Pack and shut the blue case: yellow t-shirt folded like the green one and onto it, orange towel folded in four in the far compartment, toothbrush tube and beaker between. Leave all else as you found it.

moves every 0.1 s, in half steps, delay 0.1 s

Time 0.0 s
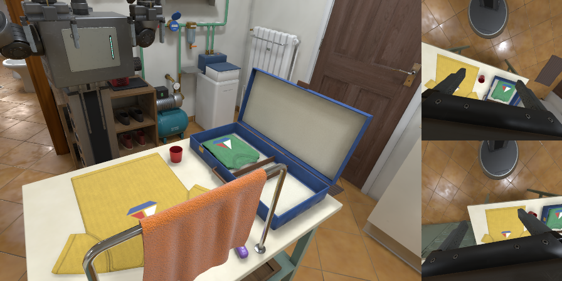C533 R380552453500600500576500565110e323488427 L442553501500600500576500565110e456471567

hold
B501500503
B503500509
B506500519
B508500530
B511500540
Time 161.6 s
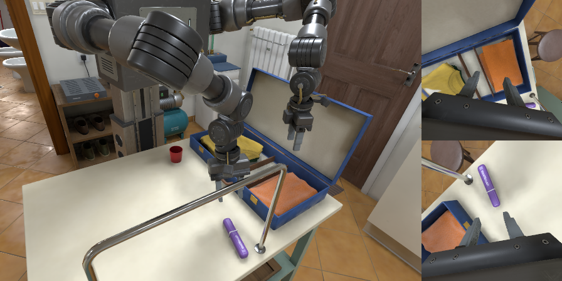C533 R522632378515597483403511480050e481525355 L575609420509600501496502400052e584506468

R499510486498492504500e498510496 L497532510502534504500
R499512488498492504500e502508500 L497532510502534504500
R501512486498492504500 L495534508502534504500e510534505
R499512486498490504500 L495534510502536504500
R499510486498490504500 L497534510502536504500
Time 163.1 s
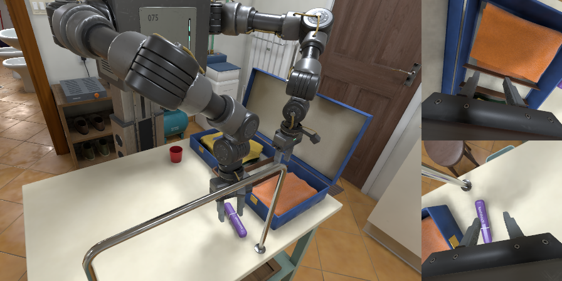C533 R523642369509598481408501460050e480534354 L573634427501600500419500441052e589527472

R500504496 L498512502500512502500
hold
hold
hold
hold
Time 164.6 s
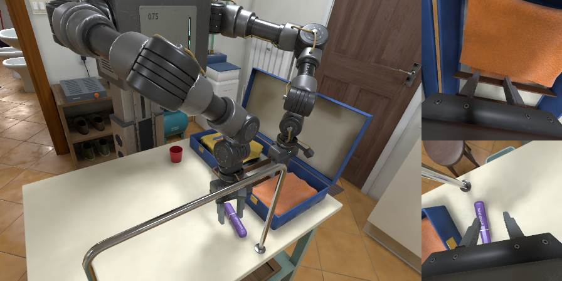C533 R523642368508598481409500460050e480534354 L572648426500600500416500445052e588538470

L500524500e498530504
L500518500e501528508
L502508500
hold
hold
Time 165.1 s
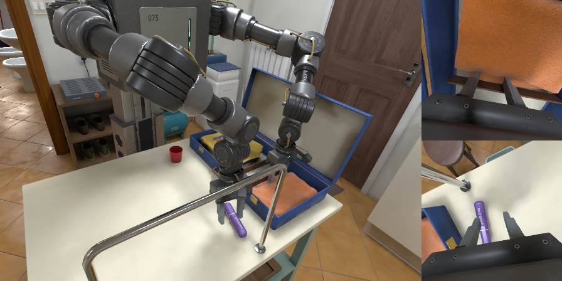C533 R523642368508598481409500460050e480534354 L572651426500600500416500445052e587543471

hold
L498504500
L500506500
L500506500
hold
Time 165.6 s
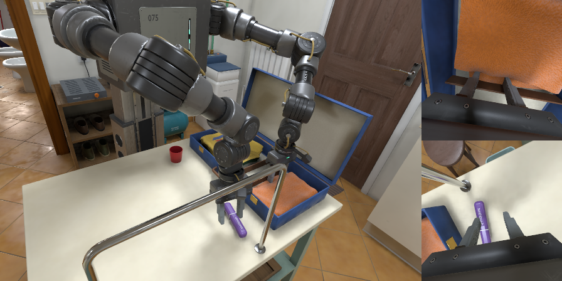C533 R523642368508598481409500460050e480534354 L572652426500600500416500445052e587543471

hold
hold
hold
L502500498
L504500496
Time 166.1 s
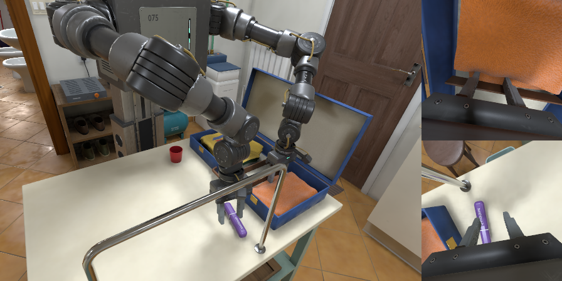C533 R523642368508598481409500460050e480534354 L572652426500600500416500445052e587543471

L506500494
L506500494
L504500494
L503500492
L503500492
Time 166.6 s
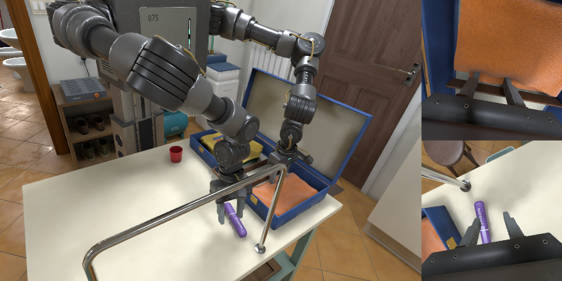C533 R523642368508598481409500460050e480534354 L573652425500600500416500445052e587544470

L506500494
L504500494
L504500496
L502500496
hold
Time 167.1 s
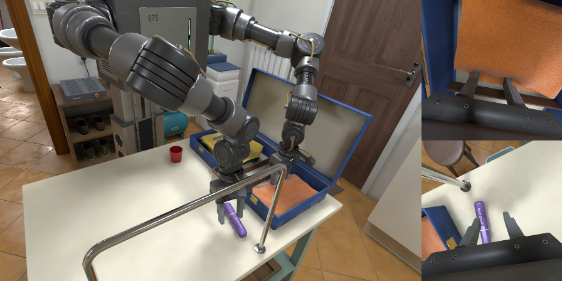C533 R523642368508598481409500460050e480534354 L574652423500600500416500445052e586544469

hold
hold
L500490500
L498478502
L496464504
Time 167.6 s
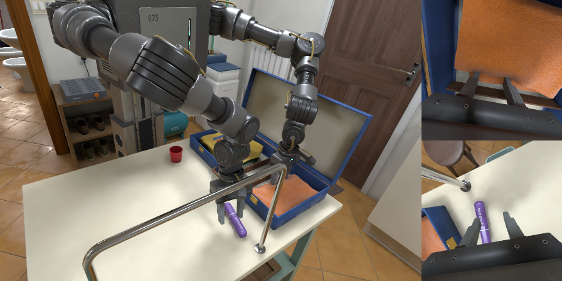C533 R523642368508598481409500460050e480534354 L574650423500600500417500445052e587542470

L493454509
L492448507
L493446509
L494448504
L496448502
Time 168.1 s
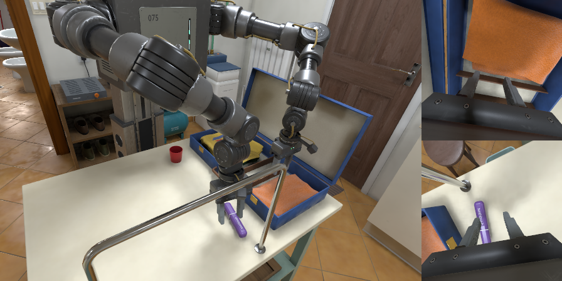C533 R523642368508598481409500460050e480534354 L573638425500600500416500445052e589534473

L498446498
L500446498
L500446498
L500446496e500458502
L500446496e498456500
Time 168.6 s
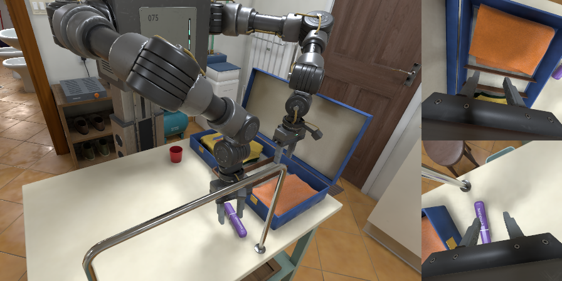C533 R523642368508598481409500460050e480534354 L572625424500600500417500445052e590525474

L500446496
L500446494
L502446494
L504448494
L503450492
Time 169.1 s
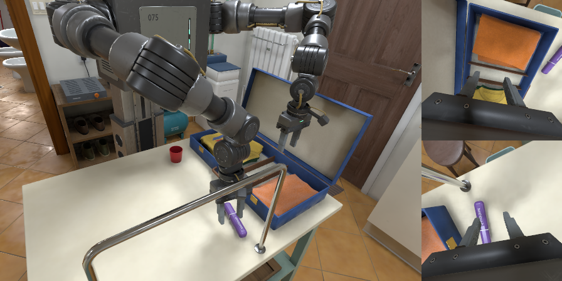C533 R523642368508598481409500460050e480534354 L573611423500600500417500445052e590515475

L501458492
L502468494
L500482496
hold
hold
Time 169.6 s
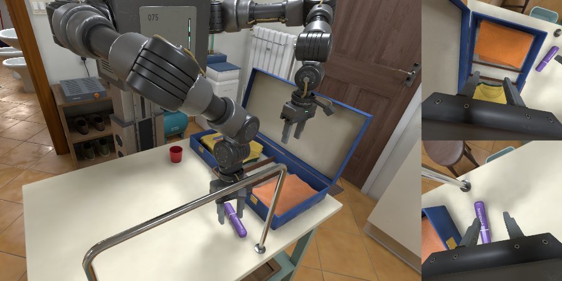C533 R523642368508598481409500460050e480534354 L573604422500600500416500445052e589511475

hold
R503496510
R504494522 L500500500
R505492538
R506494548
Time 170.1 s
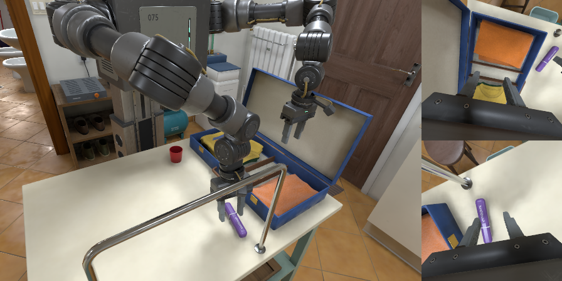C533 R524641372509598481409500460050e482534356 L573605422500600500416500445052e589511475

R506500554
R502508550500502500500
R499516540
R498518526
R499512512
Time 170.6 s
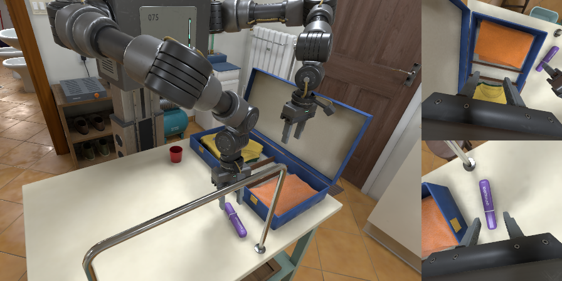C533 R524643383508598481408500460050e486537362 L573605422500600500416500445052e589511475

hold
L500500500
R500500500
hold
R500502500 L500492502500502500540
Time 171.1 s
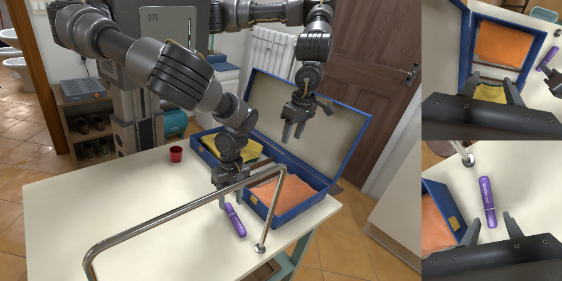C533 R524644383508598481408500460050e487537362 L573605422500600500416500445052e589511475

R500504500 L500480506500506500540
R500506500 L501460512500514500540
R500508500 L501444518500520500540
R502508502500502500500 L502432522500524500533
R502510502 L502428526500528500500e494440531
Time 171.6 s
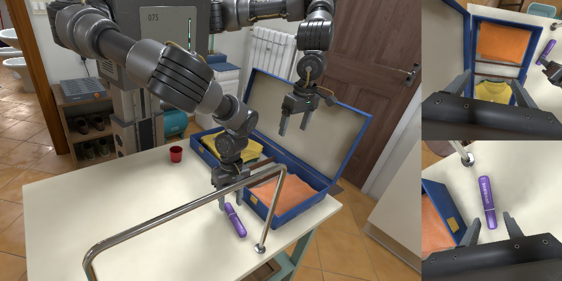C533 R524646383508598481408500461050e487539362 L574594425500600500410500456102e589504480

R502510502500502500500 L502428526500530500500e486426531
R500510500500502500500 L504430528500530500500e485426533
R502510500 L504432528502532500500
R502510500 L504434530502534500500
R502510500 L504442532500536500500
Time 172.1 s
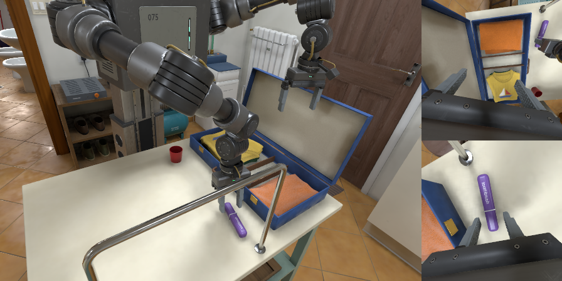C533 R525648383508598481407500462050e487541363 L574577432500600500402500482106e587488489

R500508500 L507450534500538500500
R500506500 L507456534500538500500
R500506500 L505460534502536500500
R500506500 L504462532502536500500e489468537
R500506500 L506464532502536500500e483460537
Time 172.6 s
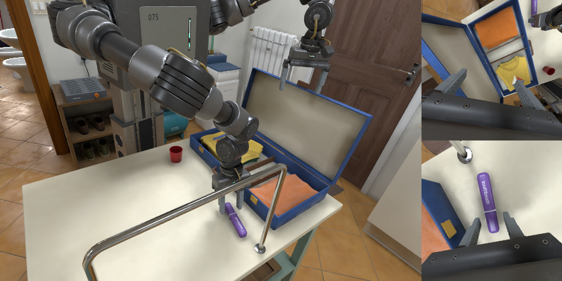C533 R525650383508598481408500462050e487542364 L576566440500600500401500514106e585481499

R500506498 L506464532500538502500e481460540
R500506498 L507464534500538502500
R500506500 L509468533500536500500
R500506502 L509472533500536500500
R500506500 L509476533500538500500
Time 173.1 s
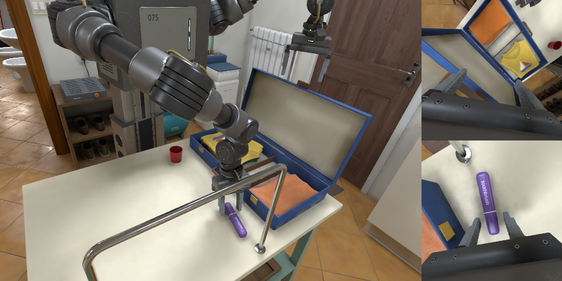C533 R525652383508598481407500462050e487544364 L578558448500600500411500545106e582474509

R500504500 L509476533502538500500
R500504500 L509480533502536500500
L507482534500536500500
L509486533500536500500
R500502500 L509490533500538500500
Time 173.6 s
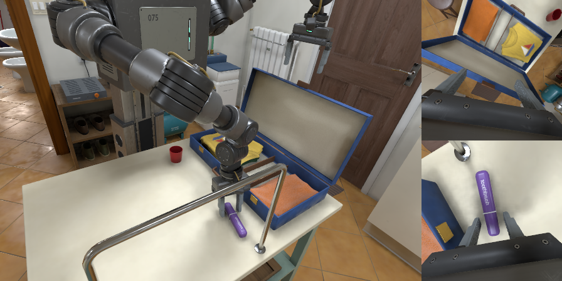C533 R525653383508598481407500462050e487544364 L580553456500600500429500571106e581472518

L508494529500534500500e494494527
L506496524500526500500
L503498514502516500500
hold
hold
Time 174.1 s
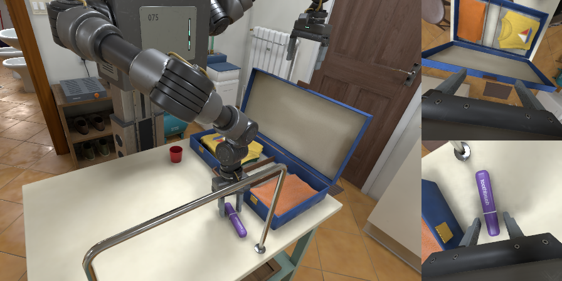C533 R525653383508598481407500462050e487545364 L581552461500600500445500584106e580472523

L500500500
hold
R500500500
hold
R500500500500502500495
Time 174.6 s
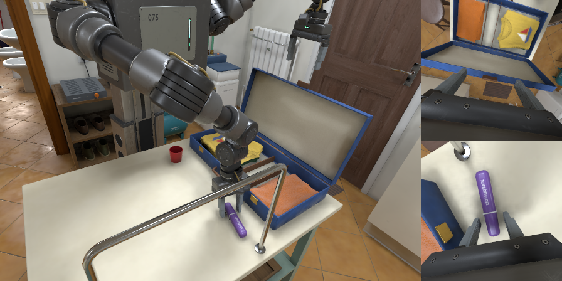C533 R525653383508598481407500462050e487545364 L581552462500600500445499583106e580472523

hold
R500500500500500500495
hold
R500500500500500500495
hold
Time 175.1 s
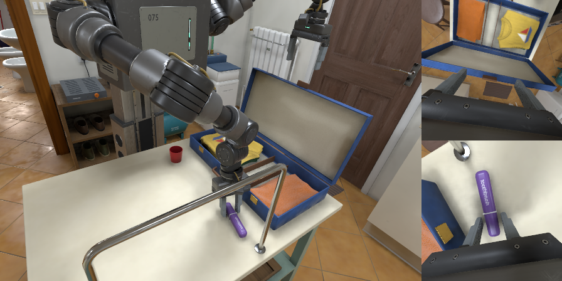C533 R525653383508598481407500463035e487545364 L581552461500600500445499583106e580472523

R500500500500500500495
hold
R500500500500500500495
hold
R500498500500500500495
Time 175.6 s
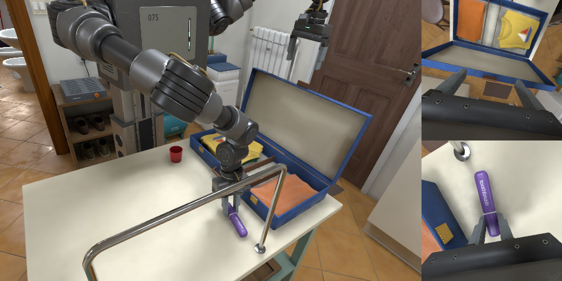C533 R525653383508598481407500463026e487545364 L581552461500600501445499583106e580472523

hold
hold
R498500500
hold
hold
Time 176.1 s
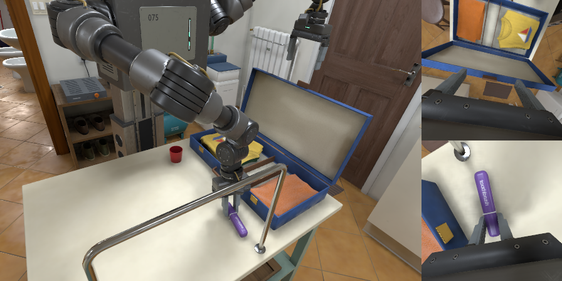C533 R525653383508598481407500463025e487545364 L581552461500600501445499583106e580472523

R500488500
R500474500
R500454502500498500500
R498444504500494500500e504450494
R501436508500488500500e501444492
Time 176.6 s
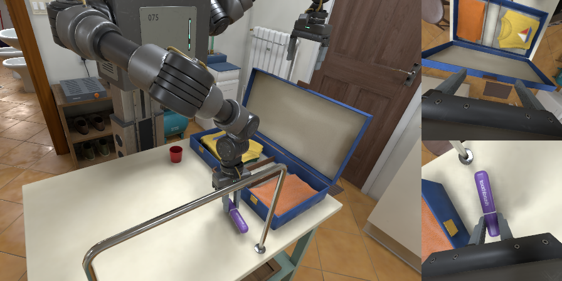C533 R525645384508598481408500461025e487538363 L581552461500600501445499583106e580472523

R501436514500482500500e502448496
R508442521500476500500e502454498
R512448525502468502500e506454504
R516456529502464502500
R518462529500464500500
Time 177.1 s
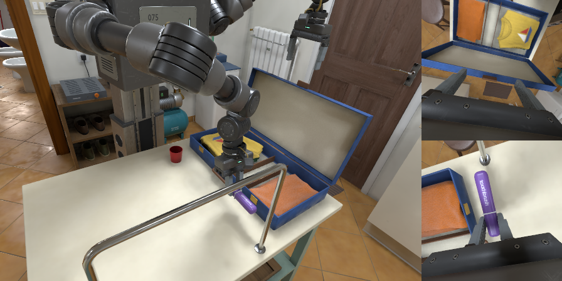C533 R527631389512598484419500441025e488526363 L581552461500600501445499583106e580472522

R516470529500464498500
R518476529500464498500
R518482531500464500500
R521488532500464500500
R523492534498464500500
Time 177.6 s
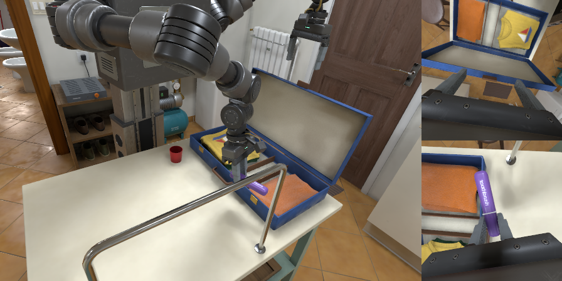C533 R532626396517598488441500419025e490522366 L581552461500600501445499583106e580472523

R523496536498464500500
R525496538500462500500
R527496538500464498500
R529496540502464498500
R528498544502464500500
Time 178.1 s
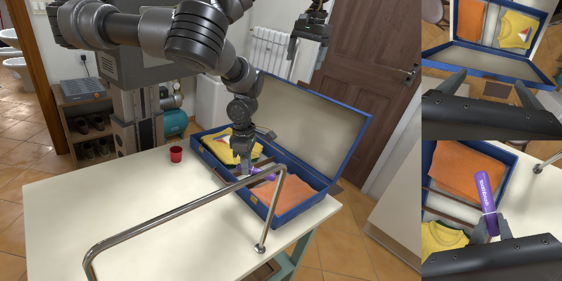C533 R538625406520598493469500405025e494521372 L581552461500600501445499583106e580472523

R529498542500464500500e514512521
R529498542500464500500e514516521
R529498542500464500500
R529498542502464498500e512510521
R529498542502464498500e512516521
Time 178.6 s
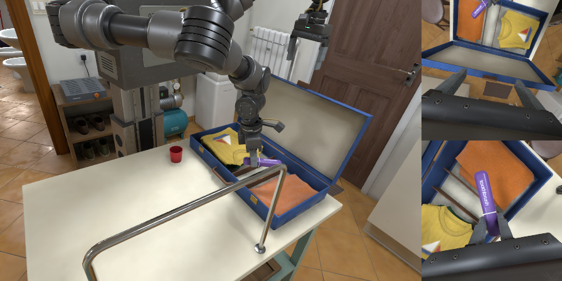C533 R547625417521598501503500400025e497523377 L581552461500600501445499583106e580472522

R529498540500464500500e512516521
R529500540500464500500
R527508538500464500500e514516529
R527518536500462498500e512530525
R525530534500464498500e512548525
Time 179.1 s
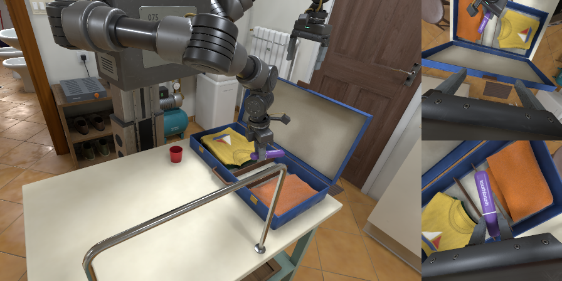C533 R553626426520598507532500405025e501528384 L581552462500600501445499583106e580472523

R525542532500466498500e508564525
R522548530500468500500e509566533
R518544525500474500500e506550532
R511532517500482498500e506536524
R505516510500490498500e501522508
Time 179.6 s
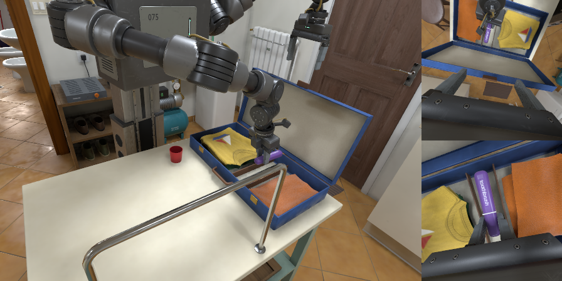C533 R558637433518598511554500416025e502541391 L581552461500600501445499583106e580472522

R502504502
hold
hold
hold
R500506500
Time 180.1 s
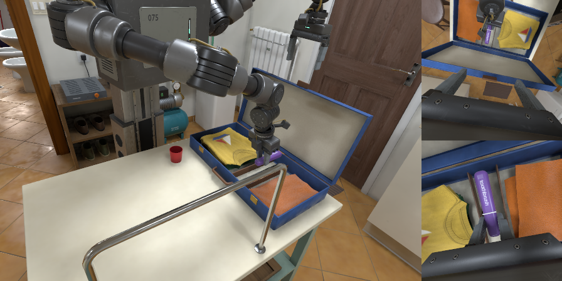C533 R558637433518598512555500417025e502542391 L581552461500600501445499583106e580472523

R500512500
R500520500
R500524500e496526504
R498528500e496532506
R498528500e494532504
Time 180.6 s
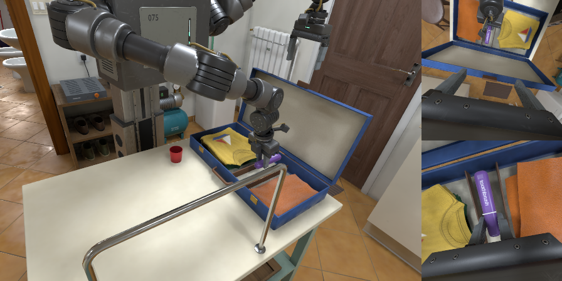C533 R558642433518598512555500417025e502547392 L581552461500600501445499583106e580472523

R500528500
R500528500
R500528500
R500526500e494524506
R500522500e494528506
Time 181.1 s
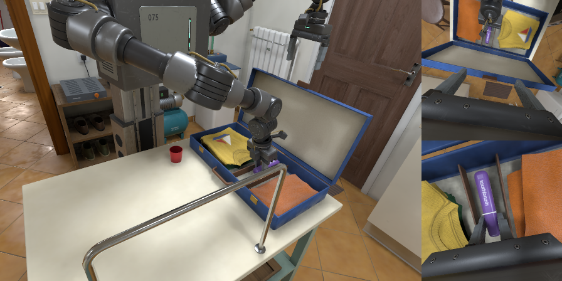C533 R558649433518598512555500417025e501553394 L581552461500600500445499583106e580472523

R500516500e494524504
R500508500
hold
R498500500
hold
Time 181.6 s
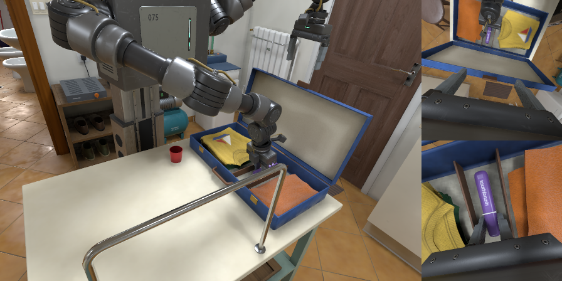C533 R558651433518598512555500417025e500556395 L581552461500600500445499583106e580472523

hold
R500500500500500502510
R500500500500500502506
R500500500500500500500
hold
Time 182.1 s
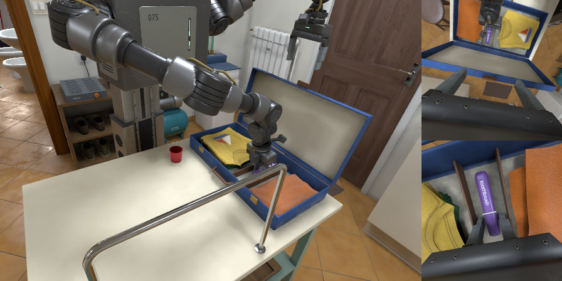C533 R558651433517598512555500417031e500556395 L581552461500600500445499583106e580472523

hold
hold
hold
hold
R498488500
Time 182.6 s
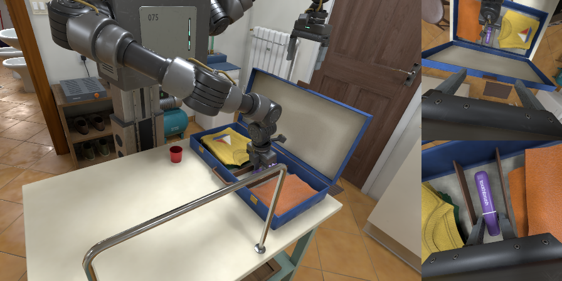C533 R558651433518598512555500416031e500556395 L581552461500600501445499583106e580472523

R498478498
R496464496
R494456494
R490450495
R489448493
